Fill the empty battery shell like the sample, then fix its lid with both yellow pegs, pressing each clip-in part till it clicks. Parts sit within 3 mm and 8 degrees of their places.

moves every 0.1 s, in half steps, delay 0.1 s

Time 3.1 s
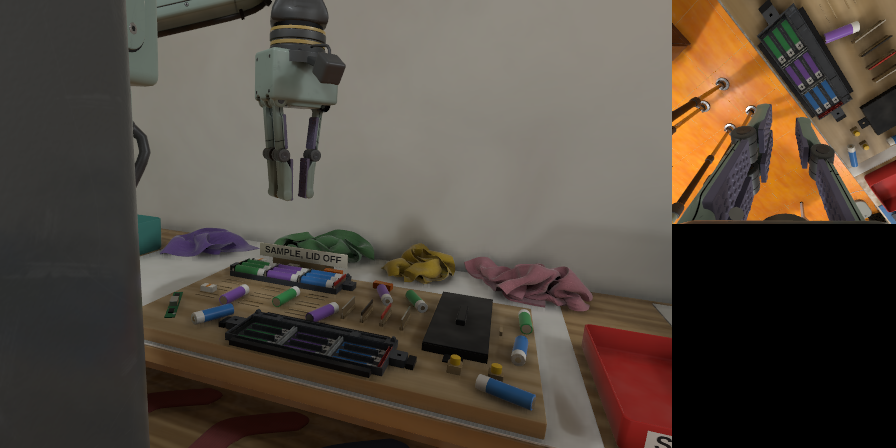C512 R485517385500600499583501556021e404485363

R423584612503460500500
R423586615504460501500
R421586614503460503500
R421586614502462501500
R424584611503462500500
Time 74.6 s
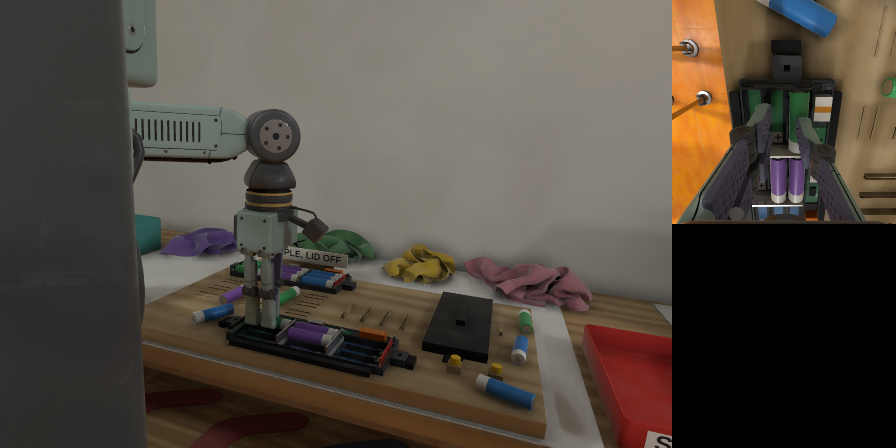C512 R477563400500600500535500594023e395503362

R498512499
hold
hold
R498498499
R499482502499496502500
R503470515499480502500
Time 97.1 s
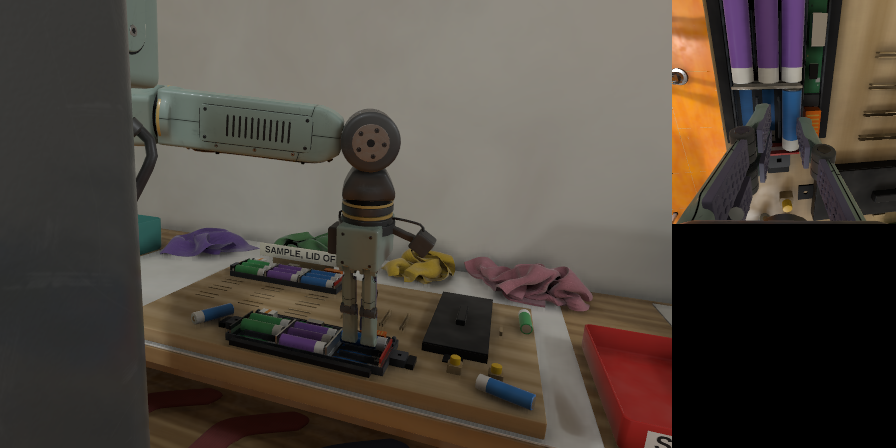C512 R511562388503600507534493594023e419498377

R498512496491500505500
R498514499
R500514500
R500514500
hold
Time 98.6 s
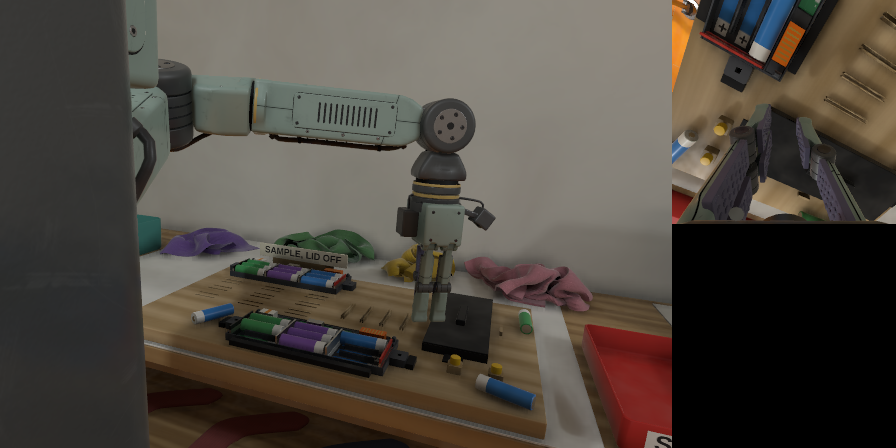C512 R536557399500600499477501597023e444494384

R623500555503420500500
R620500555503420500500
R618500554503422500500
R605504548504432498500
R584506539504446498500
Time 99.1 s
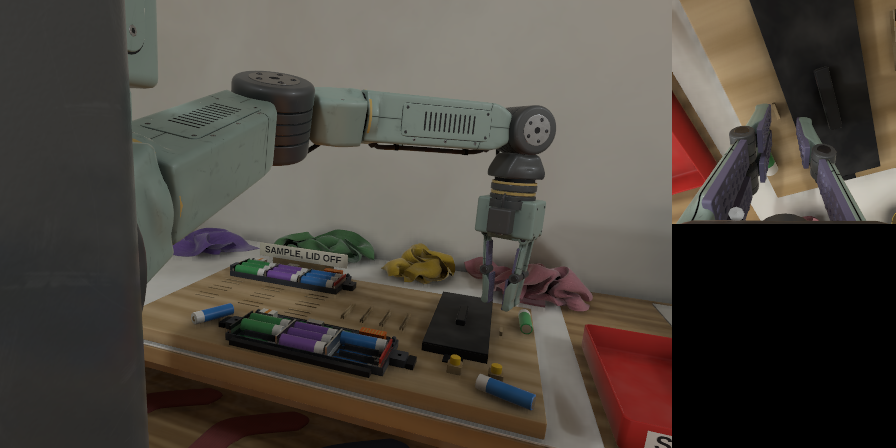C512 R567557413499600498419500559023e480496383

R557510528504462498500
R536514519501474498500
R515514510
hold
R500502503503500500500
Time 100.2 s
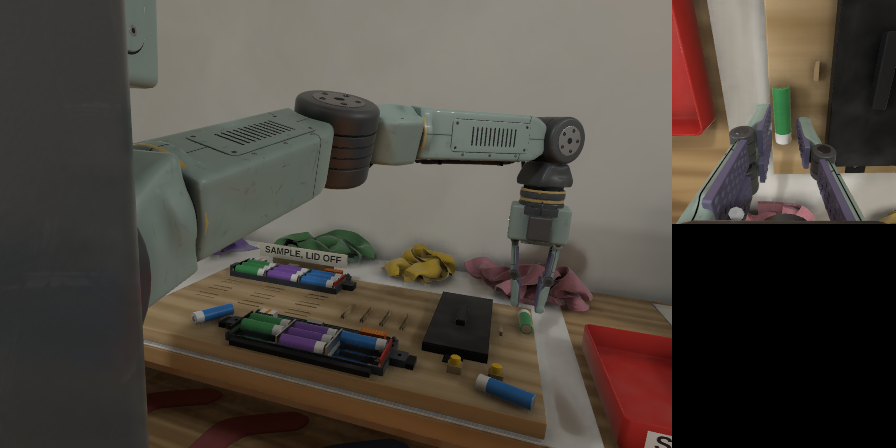C512 R579560418500600500407500536023e498501377

R500530500
R500526500
R500516500500500500487
R501508498
R500504500
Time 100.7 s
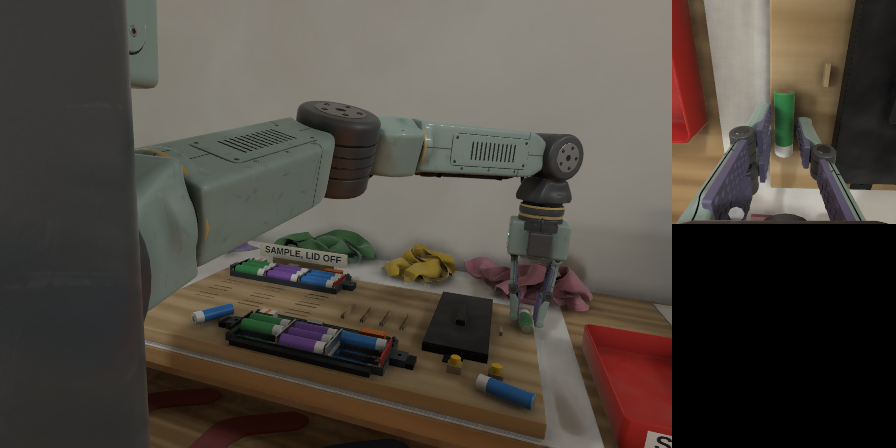C512 R579566418500600500405500532023e498504378

hold
hold
R500502500500500500492
hold
hold
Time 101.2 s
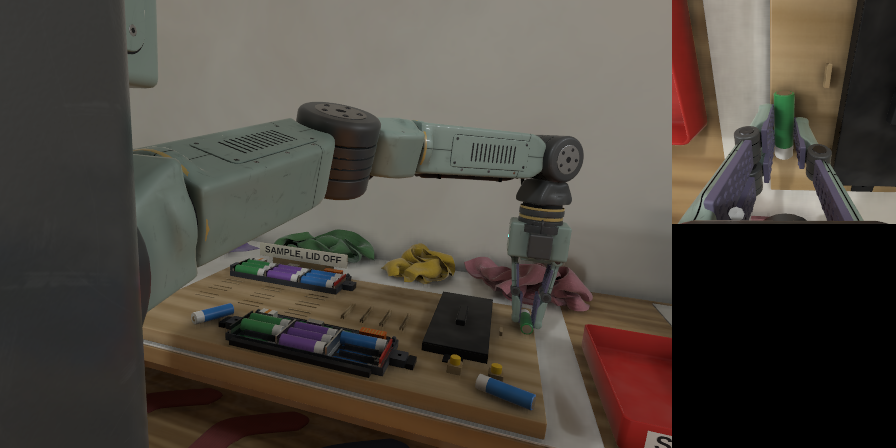C512 R579566418500600500405500532017e498504378

R500486500
R497470500500502500500
R481458495501508498500
R459458490504518498500
R429472484506530499500
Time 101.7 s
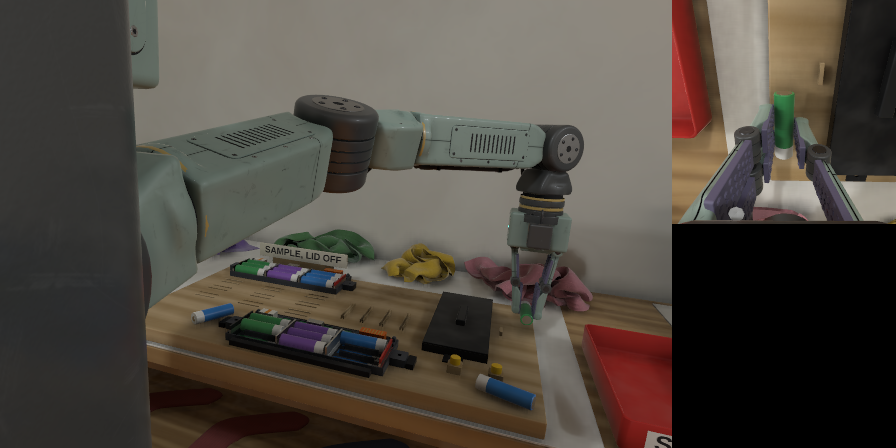C512 R579563418500600500406500533017e496501378

R404486476506542499500
R384498471508550499500
R376500469510554500500
R371500469509556502500
R373500467507554503500
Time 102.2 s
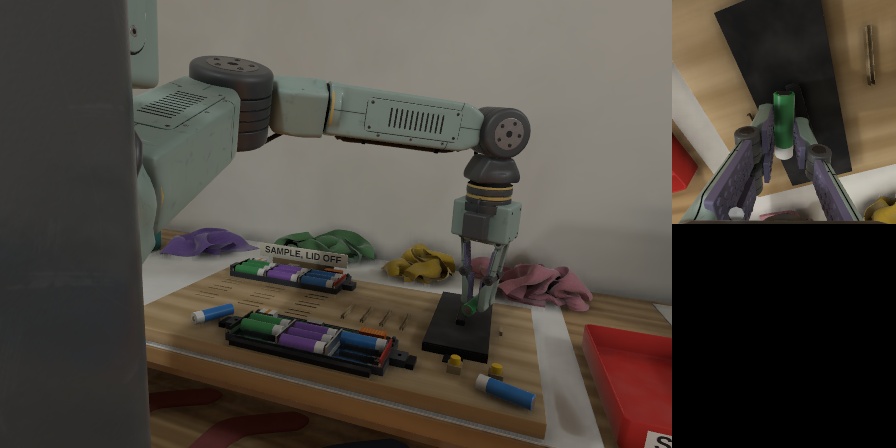C512 R553558412503600509425497566017e463492384

R376500469509554505500
R374500468511554506500e365514476
R374500468511554506500e364532471
R373502470512554507500e363528457
R373500470512554507500
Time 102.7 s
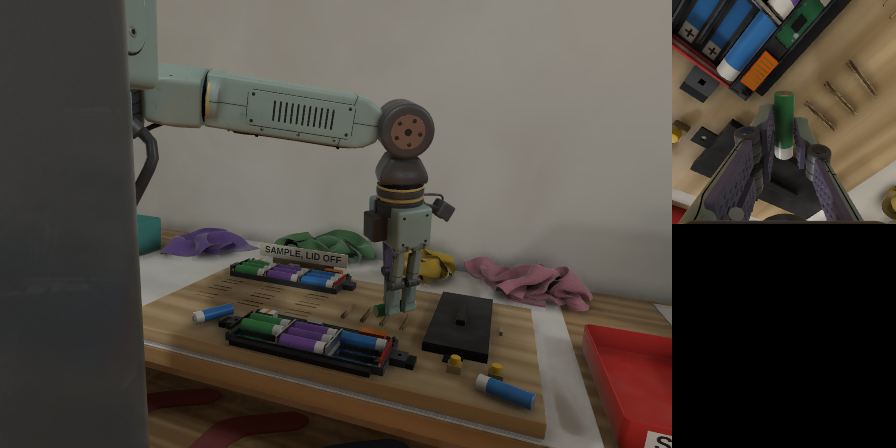C512 R520558403506598517465487593017e427492379

R376500469514554508500
R377500471512552510500
R380500470512550510500
R396500476511544509500
R417502479509536508500
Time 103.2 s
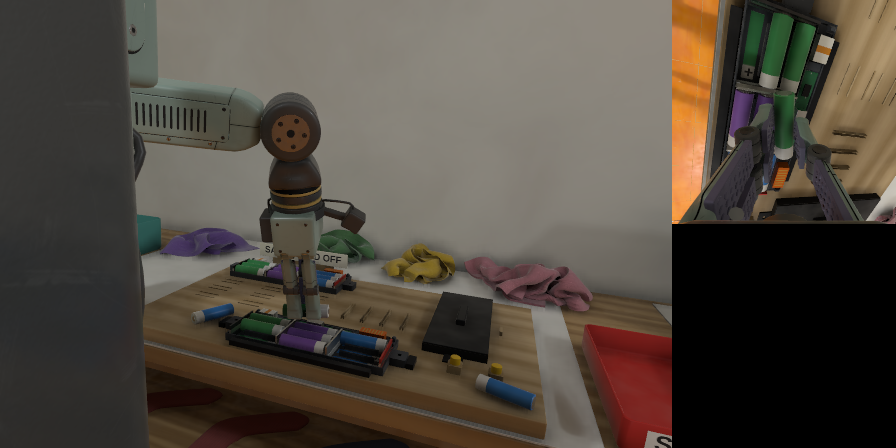C512 R488558395510596525512474596017e394495358

R442508486507524508500
R463512491503514505500
R484510497
R496504499500502500500
hold
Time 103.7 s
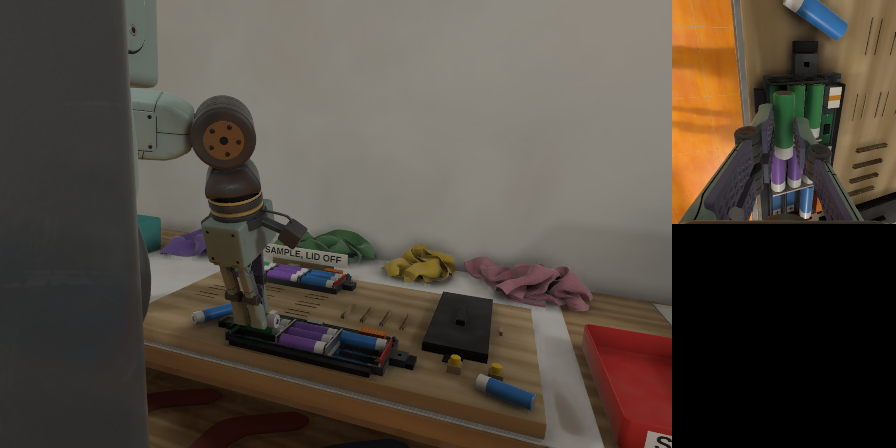C512 R474559392511595528532470590017e382499344

R500500500
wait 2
R499506502
R499512502
R499520502
R500522500
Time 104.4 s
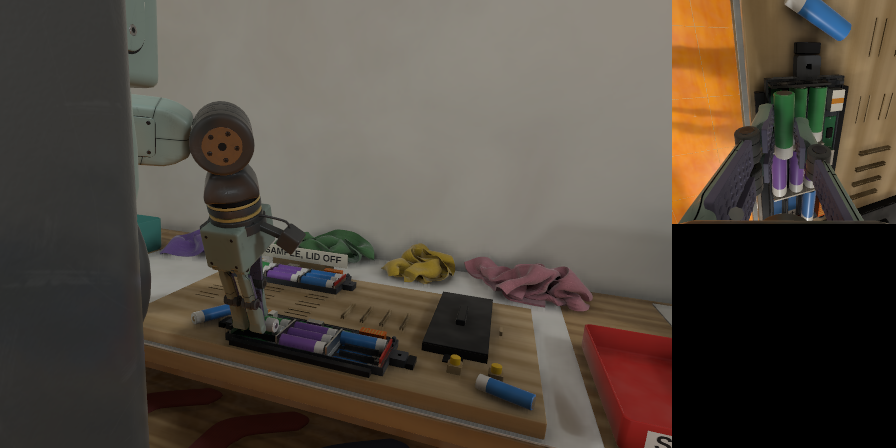C512 R474561392511595528533470590017e382500344

R500518500
R500510500502500501510
R500504500500500500506
hold
hold
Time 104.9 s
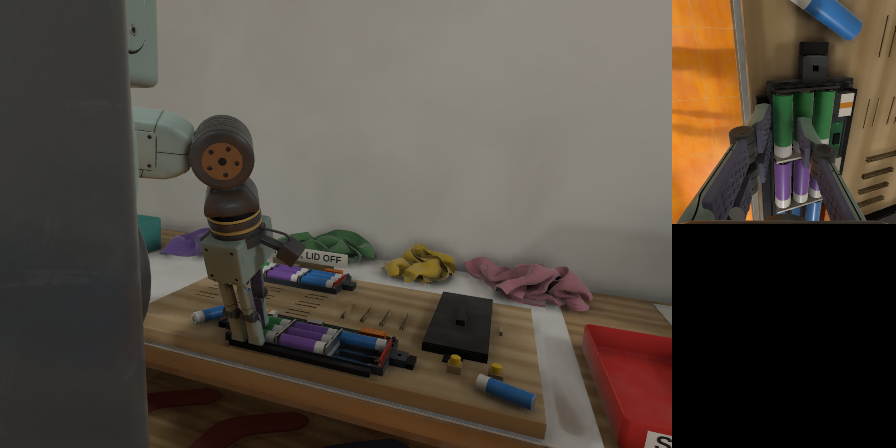C512 R474565392511595529533469589023e382502345

hold
hold
R500494500489500504500
R500486500477500510500
R498484496469500513500
R496488489466502514500
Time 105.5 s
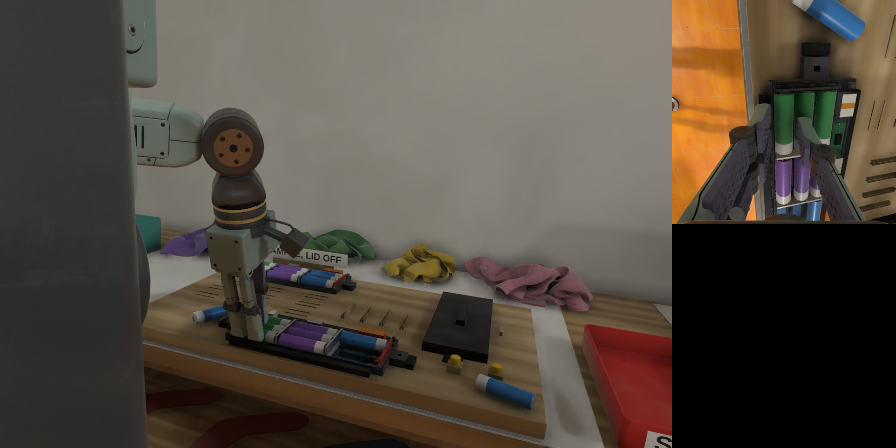C512 R474563392506598518534481592023e384500347

R496498486471500510500
R498506490482500506500
R498512493492500504500
R498514499
R498512499
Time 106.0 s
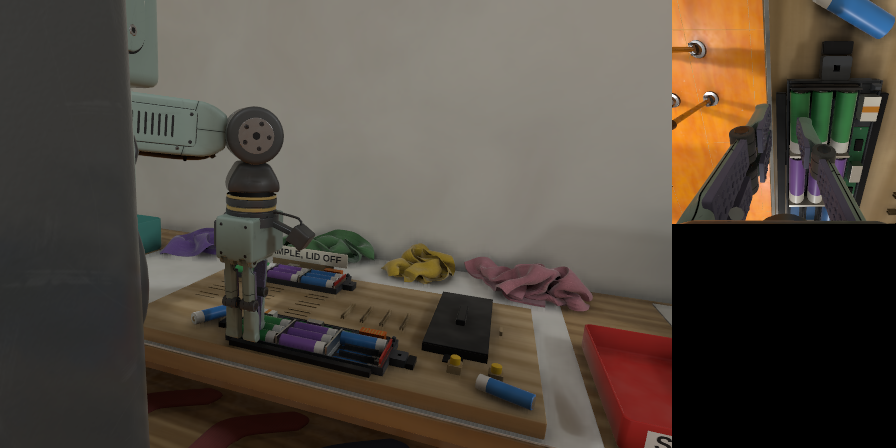C512 R473563390500600501535499594023e390498354

R498514499
hold
hold
R498498499
R497484500497504500506
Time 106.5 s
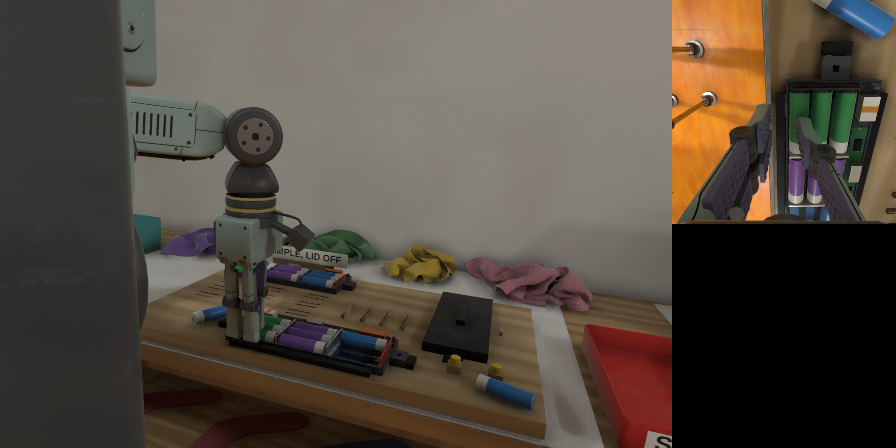C512 R473563390500600501535498594023e390498354

R492470509496520499500
R485466519497540497500
R477478528498562493500
R471494533498580490500
R467500538498590490500
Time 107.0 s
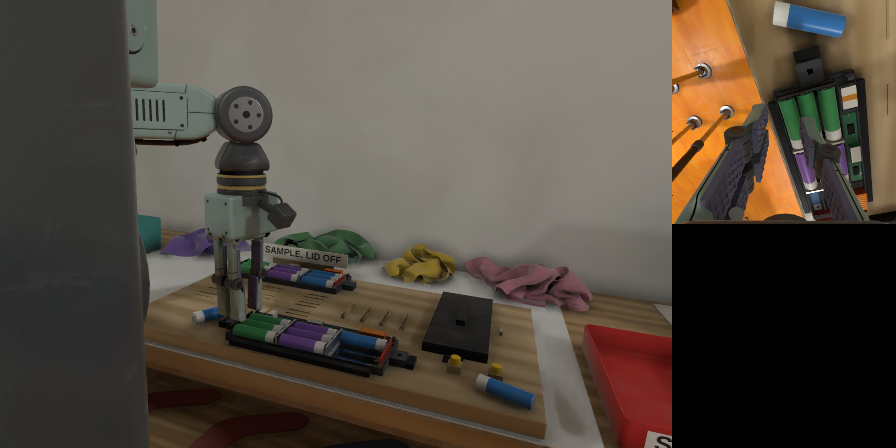C512 R469557394504600498564499577029e388499352

R467500541500594490500
R467500541503596487500
R466500539503596487500
R466500539504596485500
R467502538507592485500
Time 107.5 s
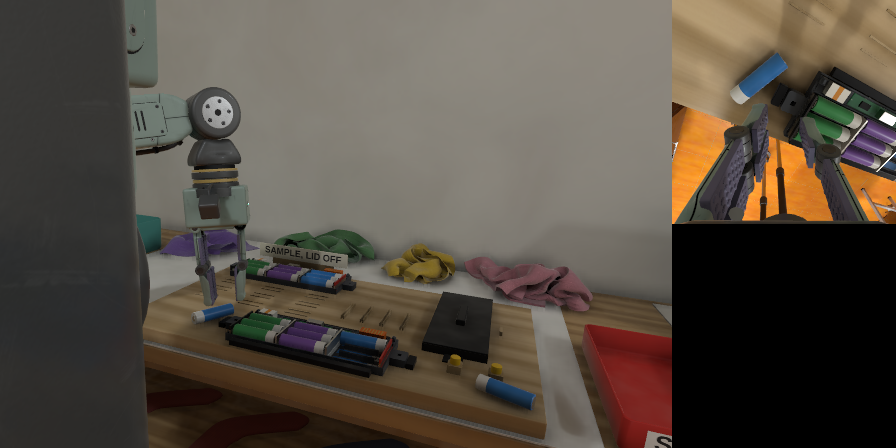C512 R460557404511599493599489502029e385512352

R472504531507578488500
R476506527506564489500
R485510519505546491500
R491514511504528495500
R496512505
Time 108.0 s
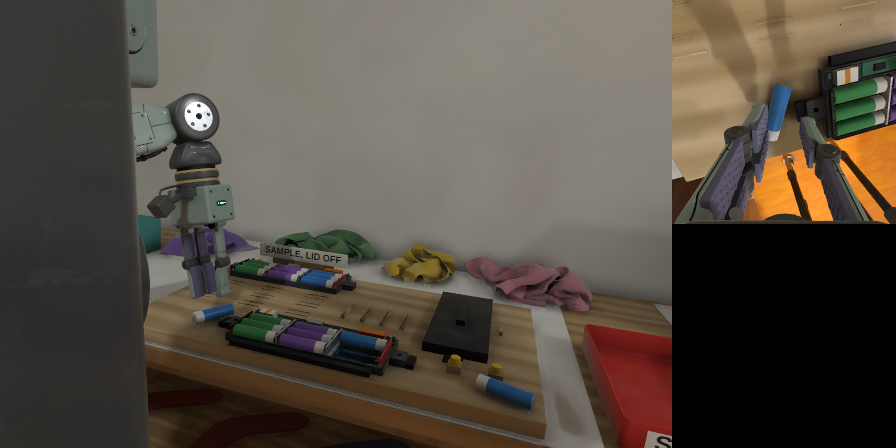C512 R455558411516598489584480449029e385520353

R499506502500504500500
hold
hold
hold
R501504498500508500500
R501508498500516500500
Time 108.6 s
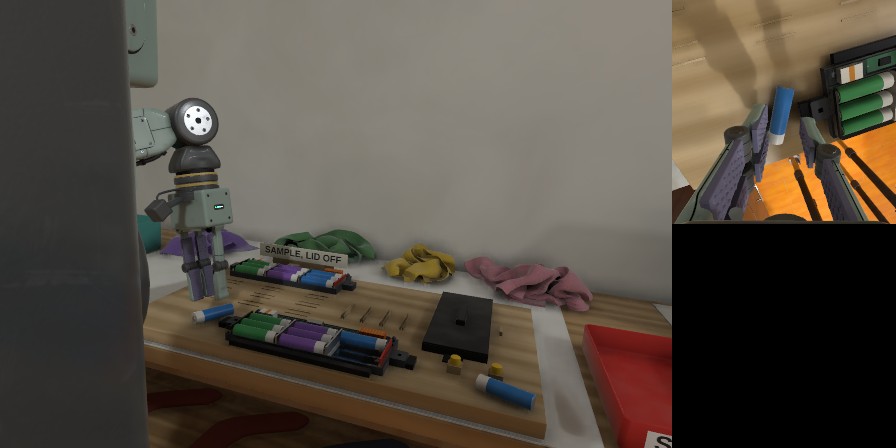C512 R454560412516598489581480444029e386521353

R501520498500514500500
R500530500
R500528500500502500500
R500520500500502500481
R500510500
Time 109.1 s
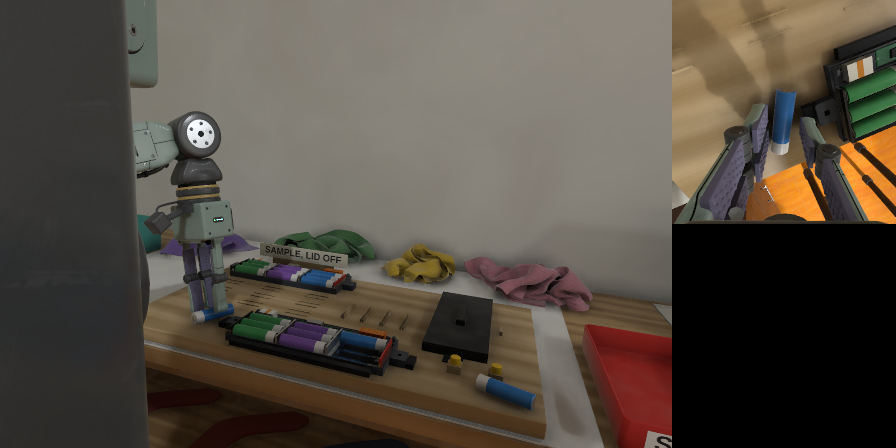C512 R454565411515598487575480438029e386524353

R500506500
hold
hold
hold
R500484500
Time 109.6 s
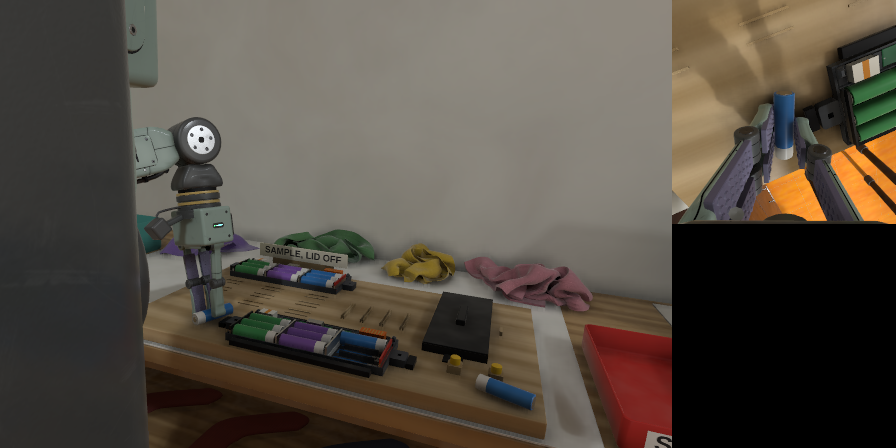C512 R454567411515598487575480437018e386524353

R504466498502496501492
R519456492502482504500
R538460482502462504500
R563474469503438505500
R583490461506418505500
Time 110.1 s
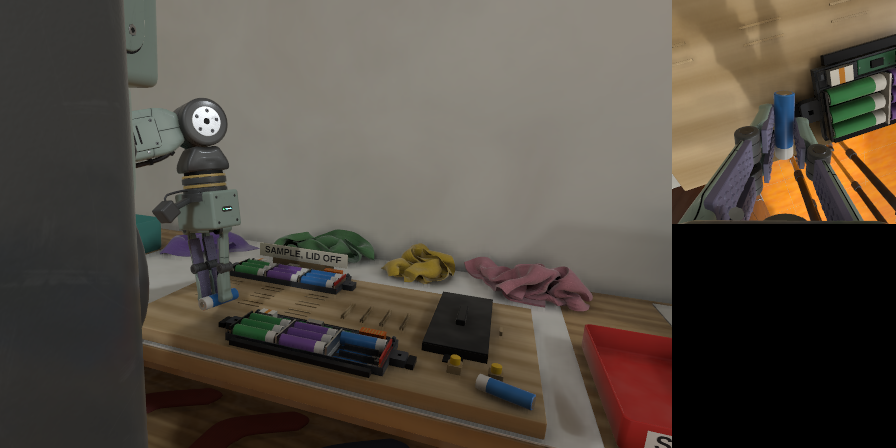C512 R457560410515598490581482444017e386520354

R595500456507408503500
R596500454508404499500
R596500454509404495500
R593500454508404491500
R592500456508408486500
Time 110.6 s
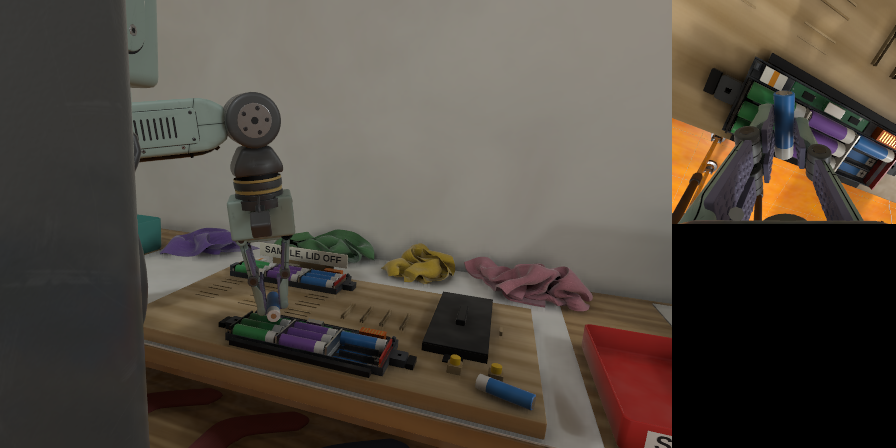C512 R479558400513599507598486514017e391510359

R591500457510410485500e559464548
R588500458509414482500e565468550
R576500463508426481500e567472544
R559502471505440484500e558480536
R539508480504460488500
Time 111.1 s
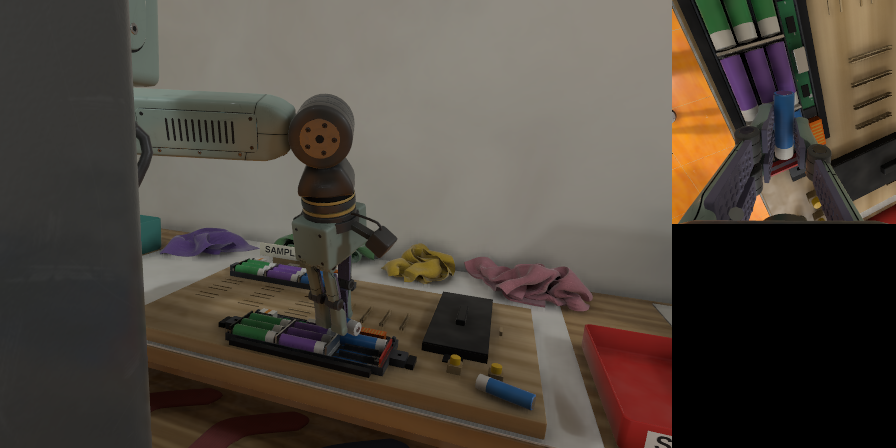C512 R504558388512596527552471581017e407501370

R520510491502478494500
R508508496
hold
R500502500498500499500
hold
